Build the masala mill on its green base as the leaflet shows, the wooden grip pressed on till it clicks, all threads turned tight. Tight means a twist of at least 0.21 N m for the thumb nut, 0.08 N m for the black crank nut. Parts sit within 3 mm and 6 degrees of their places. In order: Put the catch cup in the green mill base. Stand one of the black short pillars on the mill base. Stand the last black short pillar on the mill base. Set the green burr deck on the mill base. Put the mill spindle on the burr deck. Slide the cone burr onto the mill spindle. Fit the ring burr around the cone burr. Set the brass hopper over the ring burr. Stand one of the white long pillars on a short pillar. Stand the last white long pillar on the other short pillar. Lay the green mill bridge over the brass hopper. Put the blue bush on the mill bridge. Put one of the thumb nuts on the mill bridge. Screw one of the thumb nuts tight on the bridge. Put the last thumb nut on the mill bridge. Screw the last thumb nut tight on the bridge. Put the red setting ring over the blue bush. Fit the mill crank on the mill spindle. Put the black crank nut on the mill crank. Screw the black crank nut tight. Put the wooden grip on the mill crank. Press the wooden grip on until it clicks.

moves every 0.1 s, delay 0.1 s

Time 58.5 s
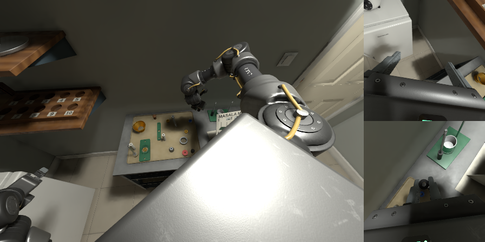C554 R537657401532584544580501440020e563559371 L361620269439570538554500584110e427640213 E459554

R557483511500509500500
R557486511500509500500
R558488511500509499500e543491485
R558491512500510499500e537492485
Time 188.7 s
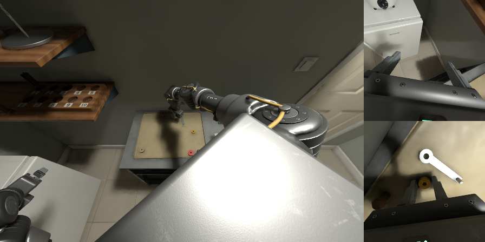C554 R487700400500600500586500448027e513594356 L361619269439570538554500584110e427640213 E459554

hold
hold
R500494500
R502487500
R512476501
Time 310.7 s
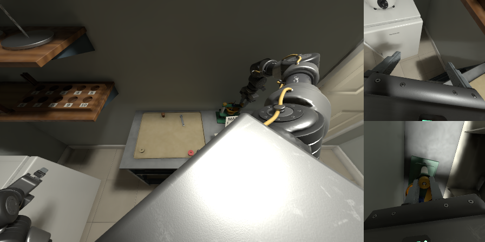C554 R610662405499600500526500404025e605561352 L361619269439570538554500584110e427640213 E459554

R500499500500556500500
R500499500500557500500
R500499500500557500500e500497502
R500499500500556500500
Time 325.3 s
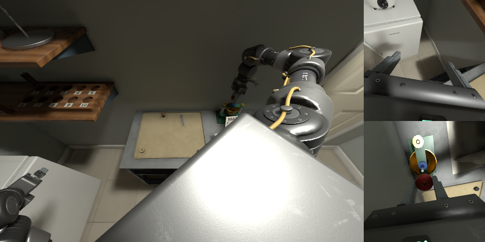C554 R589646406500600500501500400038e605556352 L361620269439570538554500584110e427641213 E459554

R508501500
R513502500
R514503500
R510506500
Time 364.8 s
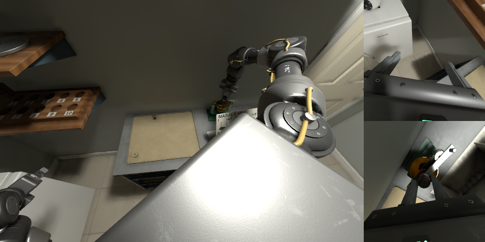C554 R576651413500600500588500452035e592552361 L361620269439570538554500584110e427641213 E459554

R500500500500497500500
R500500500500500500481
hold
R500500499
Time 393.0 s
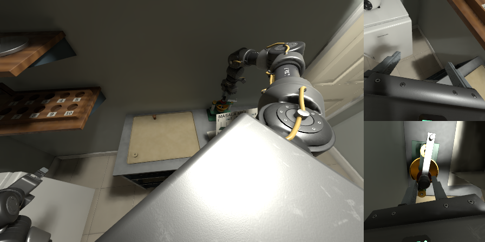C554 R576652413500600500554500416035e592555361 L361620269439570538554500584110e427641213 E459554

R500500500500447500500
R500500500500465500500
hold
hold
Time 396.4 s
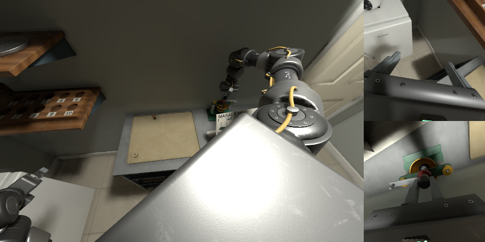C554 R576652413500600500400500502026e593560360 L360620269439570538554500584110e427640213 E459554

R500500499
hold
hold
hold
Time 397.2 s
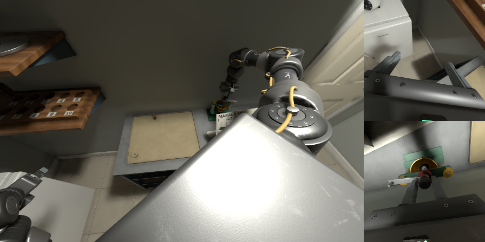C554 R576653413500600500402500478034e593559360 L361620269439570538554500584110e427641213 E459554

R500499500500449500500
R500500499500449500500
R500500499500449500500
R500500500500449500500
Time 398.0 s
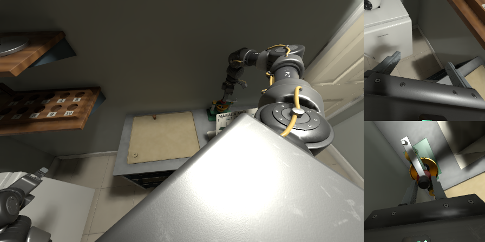C554 R576653413500600500480500402034e593558360 L361620269439570538554500584110e427641213 E459554

R500500500500500500481
hold
hold
hold
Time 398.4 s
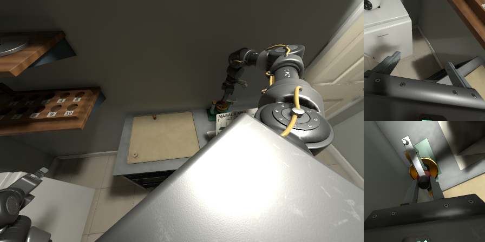C554 R576653413500600500480500402027e593558360 L361620269439570538554500584110e427641213 E459554

hold
R500501500e499497500
R500502500500502500500
R500503500500514500500
R500503500500527500500
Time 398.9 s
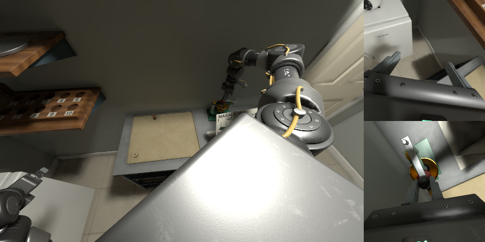C553 R577653414500600500478500402026e592557361 L361620269439569538554500584110e427641213 E459554

R500504500500535500500
R500504500500535500500
R500504500500523500500
hold
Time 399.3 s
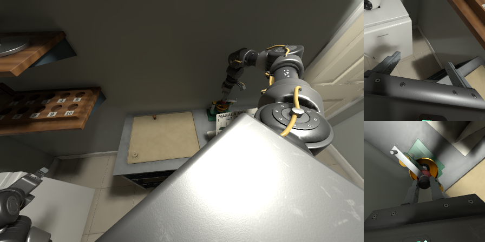C553 R576653414500600500439500421026e593558361 L361620269439569538554500584110e427641213 E459554

hold
hold
R500503500
R500502500499501500510
R500501500499501500506
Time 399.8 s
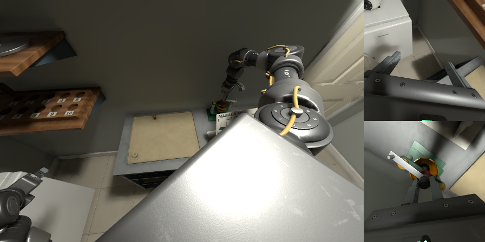C554 R576653413500600500436500423033e593558361 L361620269439570538554500584110e427641213 E459554

hold
hold
hold
hold
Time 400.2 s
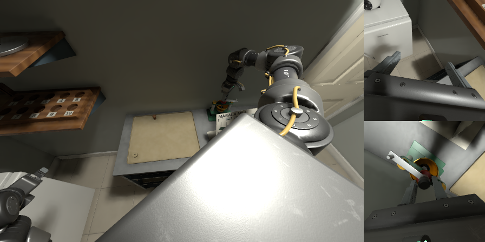C554 R576653413500600499436500423032e592558361 L361620269439570538554500584110e427641213 E459554

R500499500
R500496500
R500491500
R500488500
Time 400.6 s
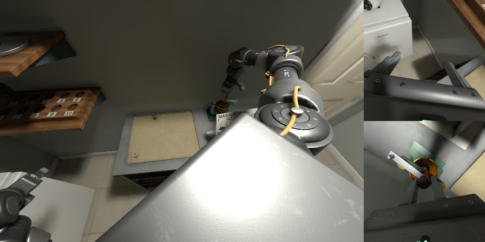C554 R576651413500600499436500423032e593558360 L361620269439570538554500584110e427641212 E459554

R500488499
R500492499
hold
hold
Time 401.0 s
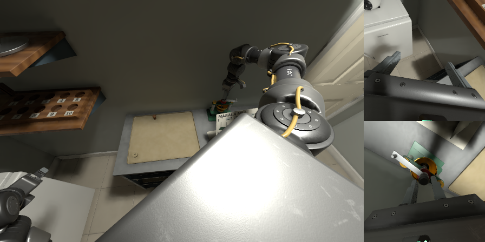C554 R576648413500600499436500423032e594556360 L361620269439570538554500584110e427641213 E459554

R500501501500500500488
R500500500
hold
hold
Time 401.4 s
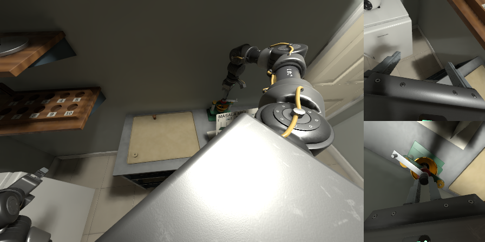C554 R576648413500600499436500423020e594556360 L361620269439570538554500584110e427641213 E459554

R500501500
R500506500
R500511500
R500516499
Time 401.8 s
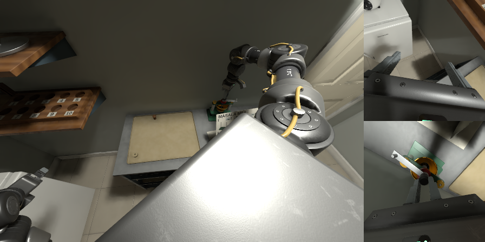C553 R577649414500600500435500424021e594557361 L361620270439569539554500584110e427641213 E459554

R500520500499503500500
R501521501499522500500
R500519501498544501500
R501518500498557501500e498507500
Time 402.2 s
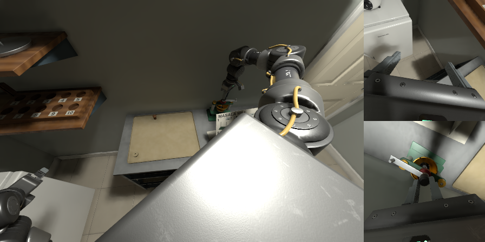C553 R577650415500600502417501445025e594558362 L361620270439569539554500584110e427641214 E459554

R501518500498561501494e497507502
R501517500498561501500e498508501
R501517500498562501500e497509502
R501517501498562501500
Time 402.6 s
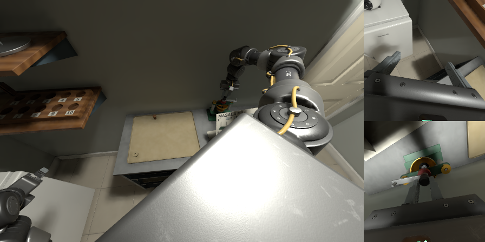C553 R577649415500600501403500523025e594559362 L361620270439569539554500584110e427641214 E459554

R501517501498558501500
R501517501499539501500
R501517500499517501500
hold
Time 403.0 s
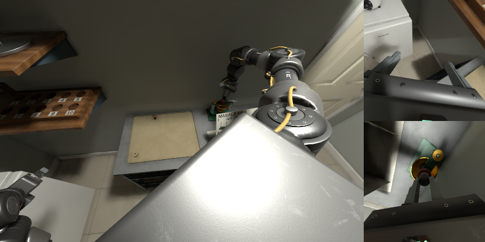C553 R577650415500600501429499570025e594560361 L361620270439569539554500584110e427641214 E459554

hold
R501513501
R501509501
R501505501
R501502500499500500515
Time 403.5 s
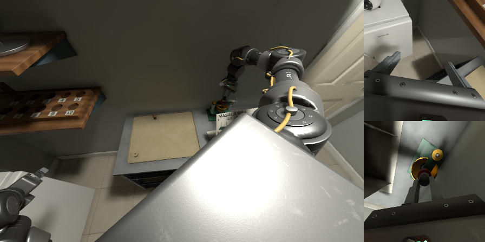C553 R577649414500600501429499571025e594560360 L361620270439570538554500584110e427641214 E459554

R500501500
hold
hold
hold
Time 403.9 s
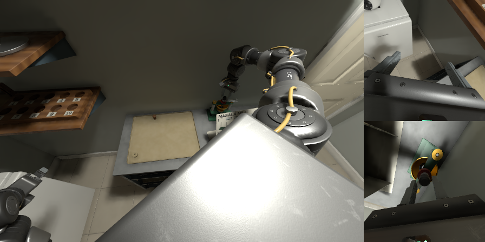C554 R576650413500600500429500570040e594559359 L361620269439570538554500584110e427640213 E459554

R500495499
R497490498
R486487495500498500500
R473491490500496500500
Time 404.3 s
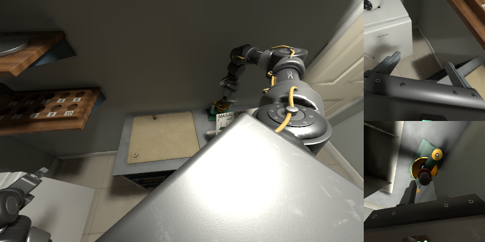C554 R575647413500600500429500570040e595558359 L360620269439569538554500584110e427641213 E459554

R462503487500494500500
R458516485500493500500
R460529486500493500500
R465537487500493500500e483514507
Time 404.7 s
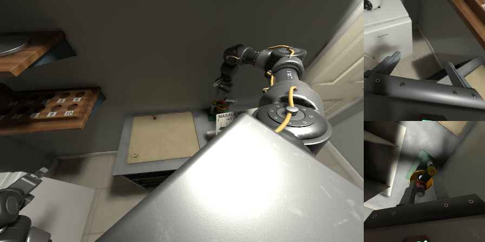C554 R561649408500600500423500564040e591561361 L361620269439570538554500584110e427641213 E459554

R469543488499493501500
R472544490500493501500
R476542491500493500500
R480536492500494500500
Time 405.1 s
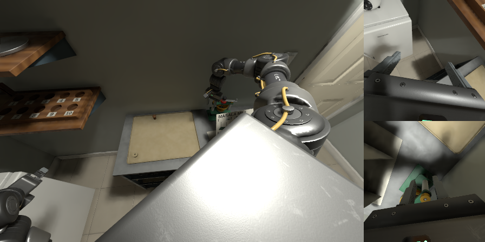C554 R549666403500600500418500557040e583569364 L361620269439570538554500584110e427641213 E459554

R486526494500496500500
R491516496
R496507498501499500500
R499502499
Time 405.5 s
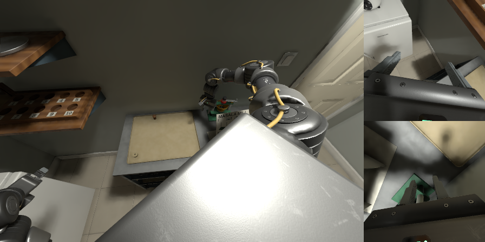C554 R544676401500600499415500553040e579574364 L361620269439570538554500584110e427641213 E459554

hold
hold
B500500503
B500500513
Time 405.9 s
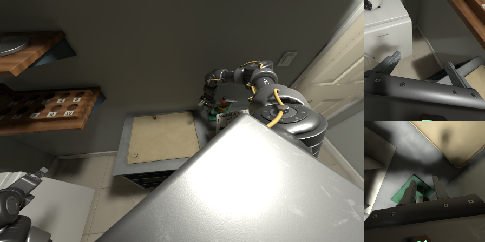C554 R544676401500600500415500552040e579574364 L361620269439570538554500584110e427641213 E459554

B500500529
R498500500 L499500498 B500500544
R496499500500499500500 B500500555
B500500564
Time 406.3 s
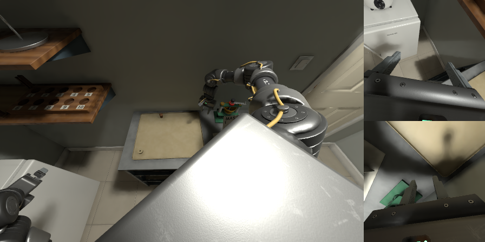C554 R543676401500600500415500552040e578574364 L360620269439570538554501584110e427641213 E459554

B500500571
L500500499 B500500575
R500500499 B500500574
B500500571
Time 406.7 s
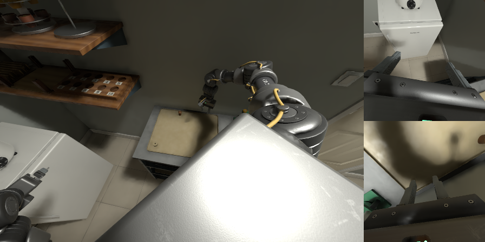C554 R543676402500600500414500552040e578574364 L360620269439570538554500584110e427641213 E459554

B500500565
B500500555
B500500543
R502500500 B500500530
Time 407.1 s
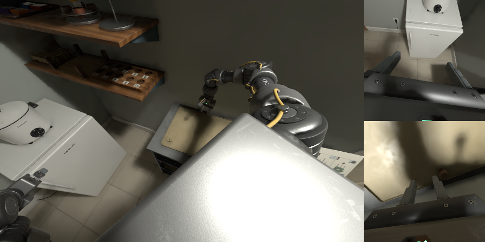C554 R543676401500600500414500552040e579574364 L361620269439570538554500584110e428641213 E459554

L502499501 B500500515
R503500500 L502500502
hold
hold
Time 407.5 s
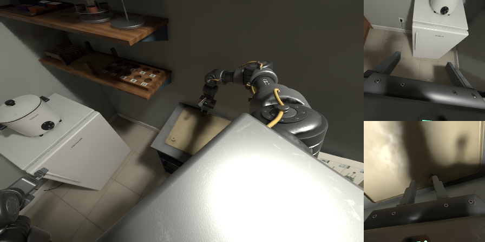C554 R544676401500600500414500552040e579574364 L361620269439570538554500584110e427641213 E459554

hold
hold
R500502503500499500500
R500505507500497500505
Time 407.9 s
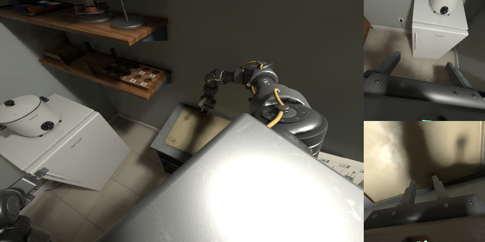C554 R544676402500600500414500551040e579574364 L361620269439570538554500584110e427641213 E459554

R500511513500494500500
R499516519500492500509
R500520522500491500500
R500519522500491500500
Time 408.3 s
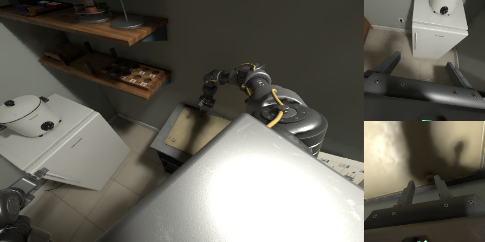C554 R543682408500600499410500543049e570578366 L361620269439570538554500584110e427641213 E459554

R500514517501493500500
R500508511501495499500
R500503505
hold
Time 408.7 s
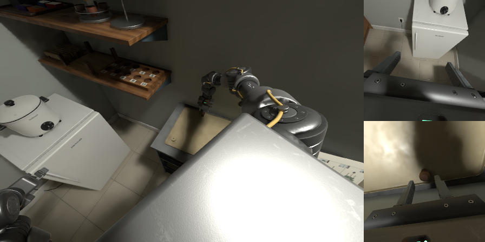C554 R543686413500600500407500536049e562581366 L361620269439570538554500584110e427641213 E459554

hold
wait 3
R500501500
hold
hold
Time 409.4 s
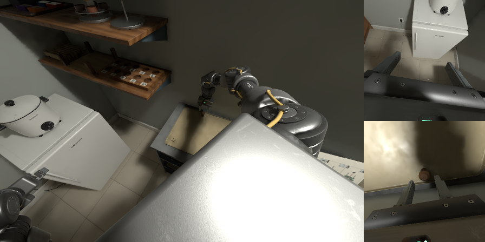C554 R543686414500600500407500536049e562582366 L361620269439570538554500584110e427641213 E459554

hold
R500503499
R499506498
R499511498
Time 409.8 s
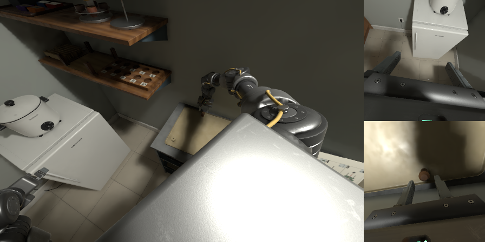C554 R543687413500600500407500536049e561582366 L361620269439570538554500584110e427641213 E459554

R499515498
R500518498
R500517499
R501513500
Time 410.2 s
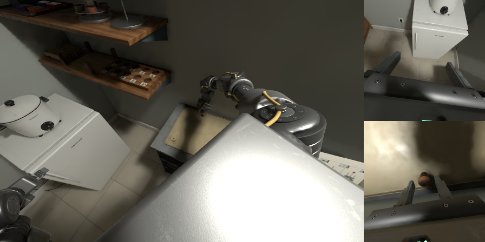C554 R543694413500600500407500536049e557587365 L361620269439570538554500584110e427641213 E459554

R500510500
hold
hold
hold
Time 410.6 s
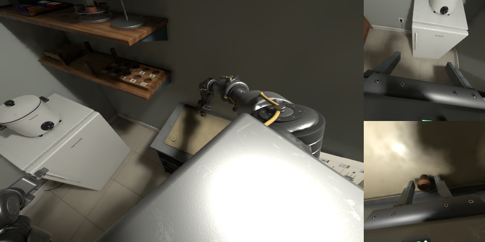C554 R543696413500600500407500536049e554590364 L361620269439570538554500584110e427641213 E459554

R501500500500500501469
hold
hold
hold
hold
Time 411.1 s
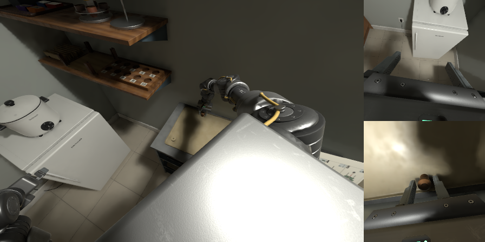C554 R543696413499600500407499536030e555590364 L361620269439570538554500584110e427641213 E459554

hold
hold
hold
R500498495
R500495489
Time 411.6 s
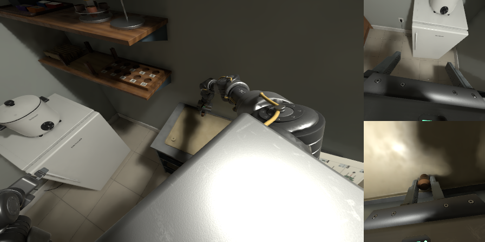C554 R543696412500600500407500536029e556589364 L361620269439570538554500584110e427641213 E459554

R500490478
R501486468
R501482459500500500500e547479496
R501480455
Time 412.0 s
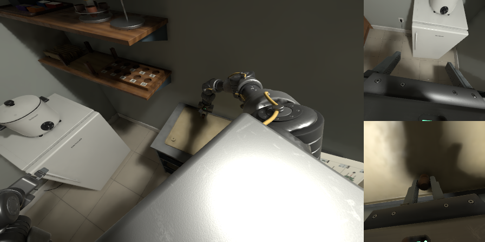C554 R543691401500600501407500536029e573583363 L361620269439570538554500584110e427641213 E459554

R500480456
R500483460
R499488471
R500493481
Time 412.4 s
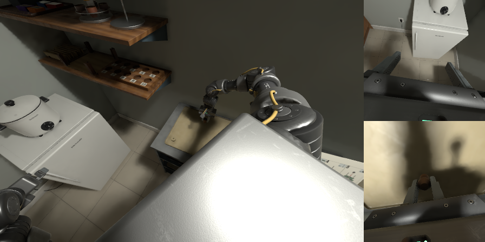C554 R544685386500600501407500536029e585577361 L361620269439570538554500584110e427641213 E459554

R500497491
R500499497
hold
hold
B500500496
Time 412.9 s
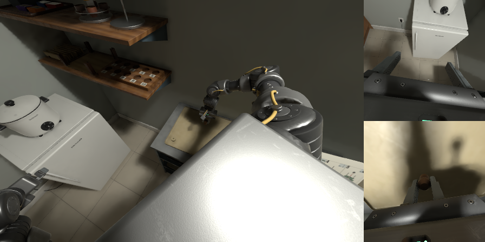C554 R544684384500600500407500536029e586576360 L361620269439570538554500584110e427641213 E459554

B500500485
B500500469
R502500500 L501499501 B500500453
R503500500 L502499502 B500500441
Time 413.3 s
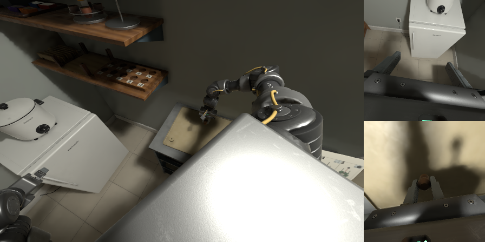C554 R544684384500600500407500536029e589576359 L361620269439570538554500584110e427641215 E459554

B500500434
R502500499 B500500428
B500500429
L500500500 B500500433
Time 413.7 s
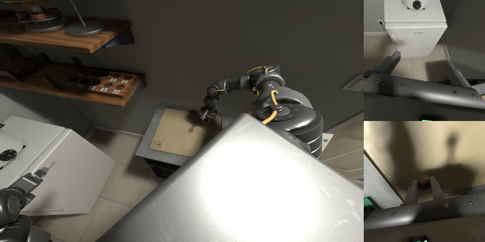C554 R544684383500600500407500536029e590576358 L361620270439570538554500584110e426640215 E459554

B500500441
R499500500 L500500499 B500500454
B500500468
R498499500 B500500484
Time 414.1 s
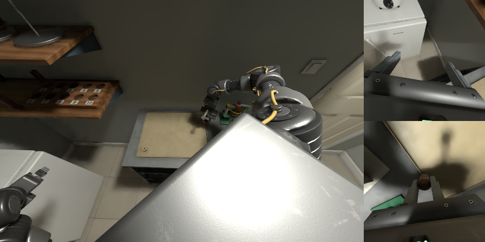C554 R544684383500600500407500536029e587576359 L361620270439570538554501584110e426641213 E459554

R497499500 L498501498
hold
hold
hold
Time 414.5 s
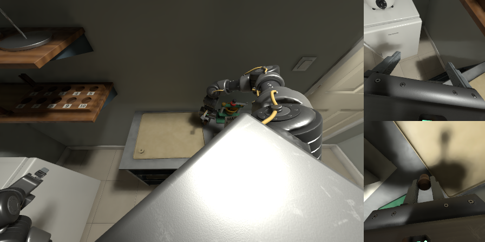C554 R544684384500600500407500536029e586576360 L361620269439570538554500584110e427641213 E459554

L501499500
hold
hold
hold
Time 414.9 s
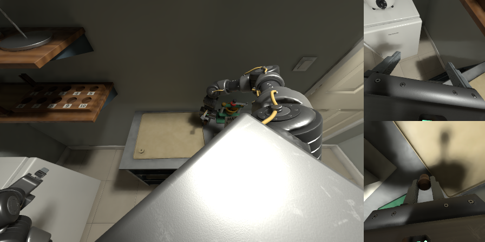C554 R543684384500600500407500536029e586576360 L361620269439570538554500584110e427641212 E459554

R500494500
R501486500
R504474501
R509464503500499500500
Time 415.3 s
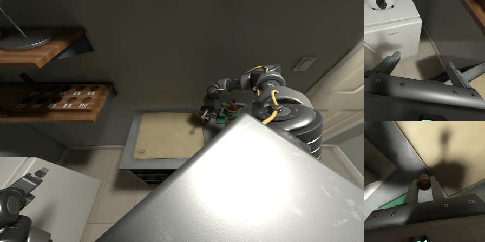C554 R544680383500600500407500536029e588574360 L361620269439570538554500584110e427641212 E459554

R518458506500497500500
R527457509500495500500
R535459511499494500500
R539462513499494500500
